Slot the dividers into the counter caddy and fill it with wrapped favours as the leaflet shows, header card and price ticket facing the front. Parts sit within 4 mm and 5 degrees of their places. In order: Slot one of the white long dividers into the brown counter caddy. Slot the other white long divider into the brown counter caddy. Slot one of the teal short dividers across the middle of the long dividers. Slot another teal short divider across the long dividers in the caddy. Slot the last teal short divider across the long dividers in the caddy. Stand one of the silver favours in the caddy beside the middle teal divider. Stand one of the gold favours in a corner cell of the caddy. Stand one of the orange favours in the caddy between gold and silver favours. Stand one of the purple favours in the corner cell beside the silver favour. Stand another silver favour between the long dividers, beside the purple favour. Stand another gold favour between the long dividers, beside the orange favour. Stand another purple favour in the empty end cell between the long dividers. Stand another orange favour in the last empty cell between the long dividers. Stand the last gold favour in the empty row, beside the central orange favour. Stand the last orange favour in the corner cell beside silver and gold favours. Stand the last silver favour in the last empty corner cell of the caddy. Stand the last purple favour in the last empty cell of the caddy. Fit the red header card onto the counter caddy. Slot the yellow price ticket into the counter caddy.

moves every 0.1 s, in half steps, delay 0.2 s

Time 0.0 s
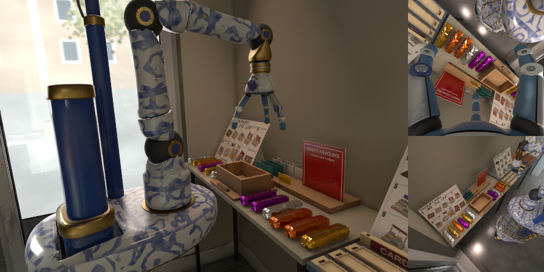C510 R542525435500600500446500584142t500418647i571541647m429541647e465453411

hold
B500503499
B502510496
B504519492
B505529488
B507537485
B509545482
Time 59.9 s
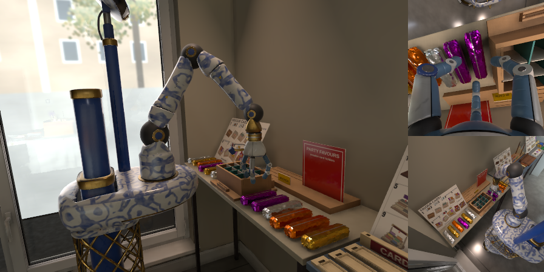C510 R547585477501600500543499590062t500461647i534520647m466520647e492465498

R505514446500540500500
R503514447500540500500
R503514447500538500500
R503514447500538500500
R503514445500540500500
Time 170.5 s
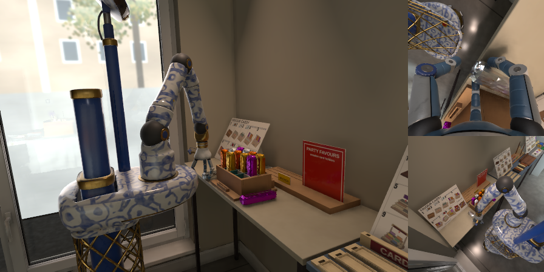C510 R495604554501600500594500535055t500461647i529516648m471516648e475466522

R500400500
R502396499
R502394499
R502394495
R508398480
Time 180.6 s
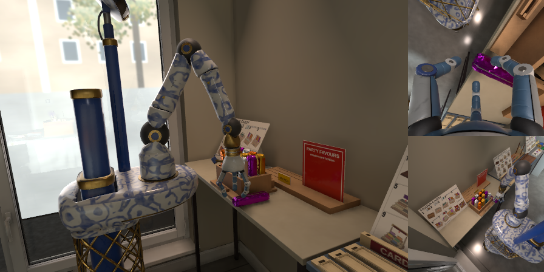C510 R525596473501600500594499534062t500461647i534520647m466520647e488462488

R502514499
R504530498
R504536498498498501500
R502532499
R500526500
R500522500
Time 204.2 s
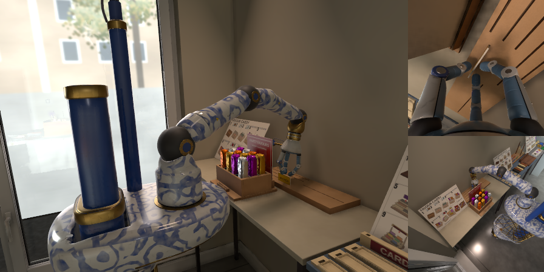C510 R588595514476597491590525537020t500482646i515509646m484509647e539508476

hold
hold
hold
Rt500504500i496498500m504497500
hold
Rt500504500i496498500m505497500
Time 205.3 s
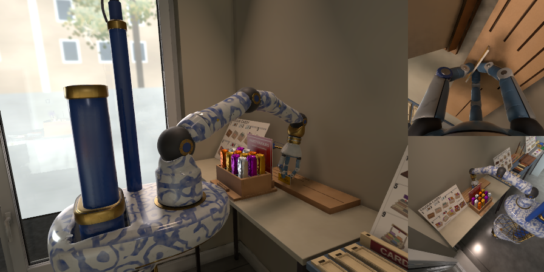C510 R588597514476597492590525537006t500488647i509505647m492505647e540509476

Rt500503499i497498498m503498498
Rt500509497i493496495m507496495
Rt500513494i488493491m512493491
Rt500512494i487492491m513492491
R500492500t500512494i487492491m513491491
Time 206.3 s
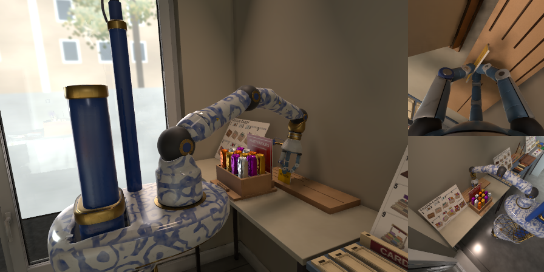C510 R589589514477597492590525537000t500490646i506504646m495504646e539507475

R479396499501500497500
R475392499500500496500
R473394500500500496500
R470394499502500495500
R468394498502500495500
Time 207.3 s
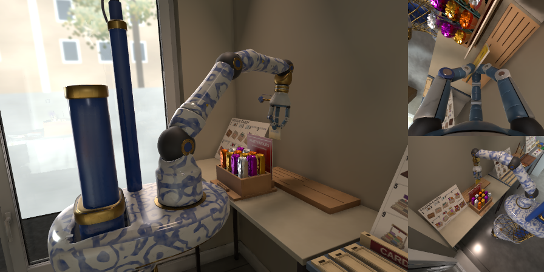C510 R574538514487599495592514537000t500490646i506504646m495504646e518475466

R398526491507500483500
R396536492507500483500
R394538491507500481500
R394538491507500481500
R396538492507500483500
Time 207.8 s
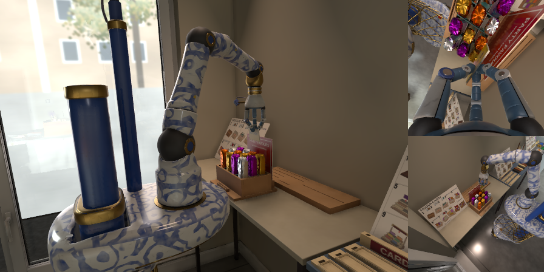C510 R548544512504600502593496537000t500490646i506504646m495504646e495459451

R398540491507500483500
R405550492506500486500
R419566493505500487500
R438584496504500489500
R457596499
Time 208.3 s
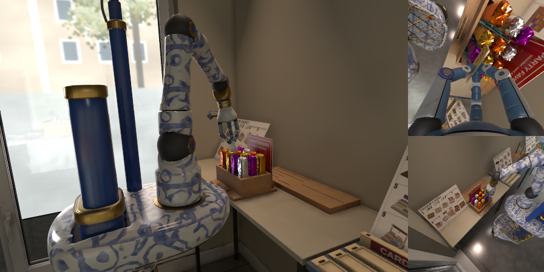C510 R523557511519598508591479536000t500490646i506504646m495504646e484454441

R470602497503500496500
R474604497503500496500
R477592498503498496500e495522569
R483578497
R490550498501500497500
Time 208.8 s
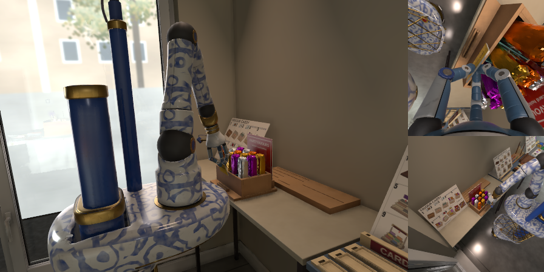C510 R515583510524597510590474536000t500490646i506504646m495504646e484458456

R497522499
R500504500
hold
hold
hold
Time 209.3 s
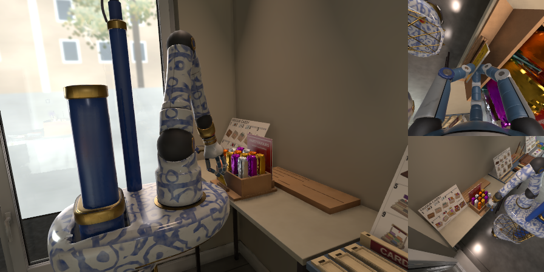C510 R513589510525596510589473536000t500490646i506504646m495504646e483461462

R501510497501498502500
R499520494
R500520496
R499516498
hold
hold
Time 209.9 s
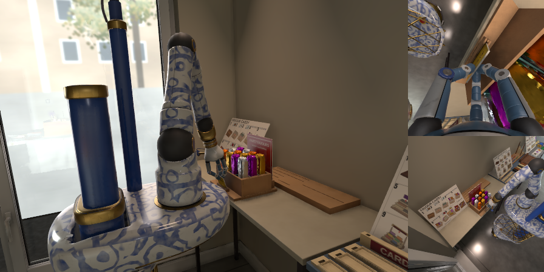C510 R513593509524597511589474537000t500490646i506504646m495504646e483462465

hold
R505502502t500509495i489493492m512492492
R511504504t500508496i490494494m510493494
R513504505t500507497i492494495m508494495
R513504505t500506497i493495495m507495495
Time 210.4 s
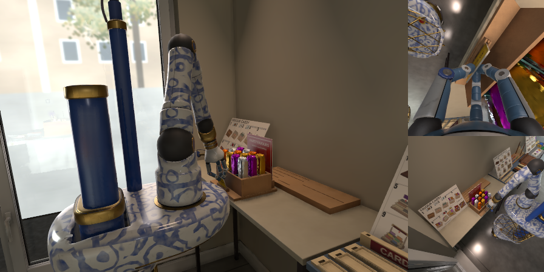C510 R514594510524597511589474537000t500490646i506504646m495504646e484463466

R512506506t500505498i493495496m507495496
R512504506i494495496m506495496
R509502505
Ri494495496m506495496
Rt500504498
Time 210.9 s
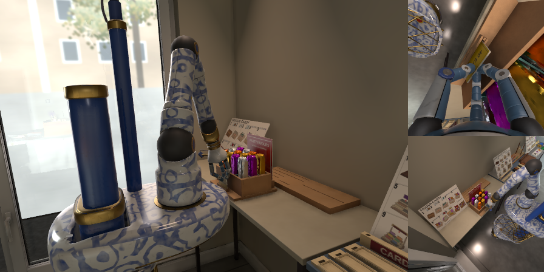C510 R517595511524597511589474537001t500490646i506505646m494505647e486464467

Ri495496497
Rm505496497
Rt500502499i497497498m503497498
Rt500499500i502500499m498500499
Rt500497501i505502500m494502500
Rt500497500i505502500
Rt500497500i505501500m494502500
Rm497501500
Rt500499500i501500500
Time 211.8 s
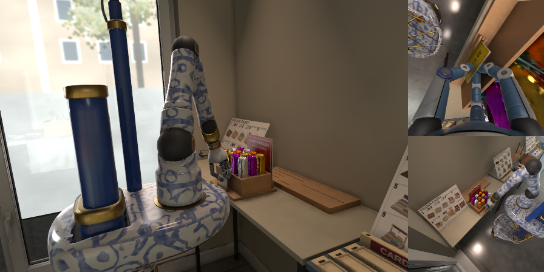C510 R517595511524597511589474537010t500487647i511507646m489507646e486464467

R499496498t500501500
R497482499t500501500
R495466498
R493458495
R491462495m501500500
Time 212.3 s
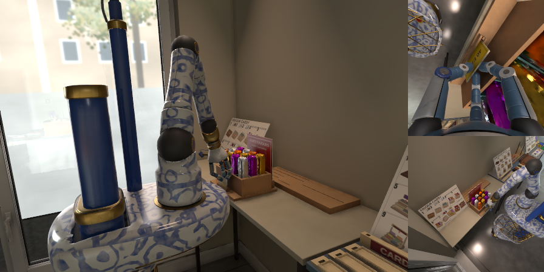C510 R517593511524596511589474537012t500486646i512507646m487507646e485462464

R492476497
hold
hold
hold
R496478491t500494500i505503500m494503500
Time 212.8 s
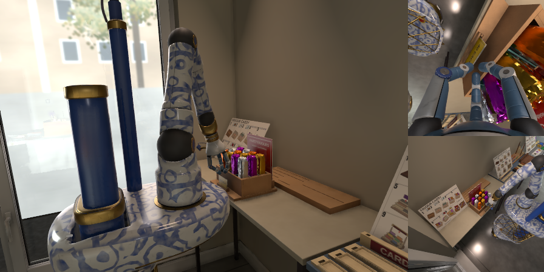C510 R515586510524596511589474537012t500486646i512507646m488507646e485459459

R490456480t500488500i510506500m490506500
R485442474t500484500i514508500m485508500
R484440472t500482500i516510500m484509500
R484440472t500485500i514508500m486508500
R486438471t500491500
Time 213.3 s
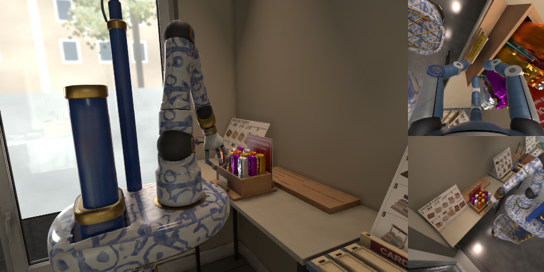C510 R513576505524596511589474537042t500470647i525514646m475514646e482455446

R486438471
R486440471
R485444474
R488452479
R494472487
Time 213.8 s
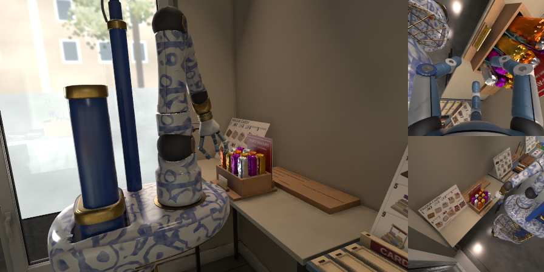C510 R509560498524596511589473537062t500461647i534519646m466519646e478453426

R498490496
hold
hold
hold
hold
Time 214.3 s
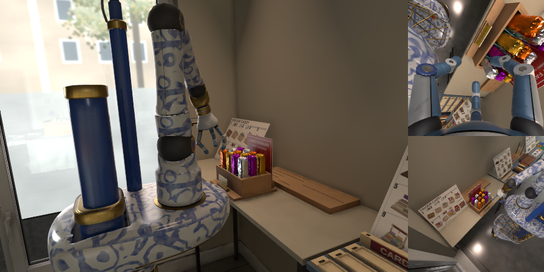C510 R508556496524596511589474537062t500461647i534519646m466520646e477453422

hold
hold
hold
hold
hold
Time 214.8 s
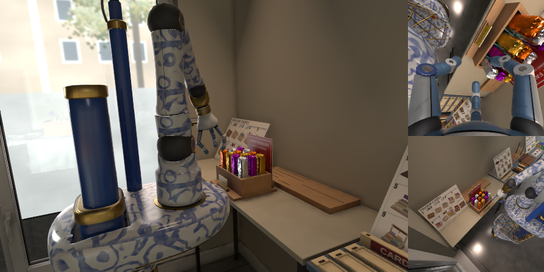C510 R508556496524597511589474537062t500461647i534519646m466520646e477453422

hold
hold
hold
hold
hold
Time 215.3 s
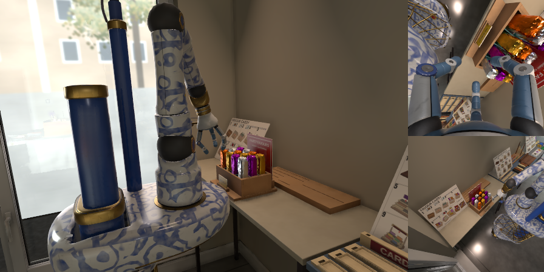C510 R508556496524597511589474537062t500461647i534519646m466520646e477453422

done
